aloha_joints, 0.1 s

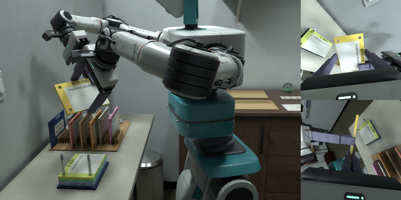R joints 106 29 -91 86 142 -80 24, 401 10 271, -37 57 -74, 40 -62 -68, 5. L joints 108 60 -91 130 94 -49 -72, 432 66 249, 40 -62 -68, 37 -57 73, 112. Torso joints 375. Base. Camera 360 1019 505, -14 -95 -29, -99 15 -3
[1.892, 1.051, -1.595, 2.274, 1.632, -0.863, -1.257, 0.87, 1.849, 0.511, -1.587, 1.497, 2.483, -1.395, 0.413, 0.04, 0.375, 0.000, 0.000, 0.000]

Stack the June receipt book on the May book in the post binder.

[1.892, 1.051, -1.595, 2.274, 1.631, -0.862, -1.257, 0.78, 1.848, 0.511, -1.587, 1.497, 2.484, -1.395, 0.413, 0.20, 0.375, 0.000, 0.000, 0.000]
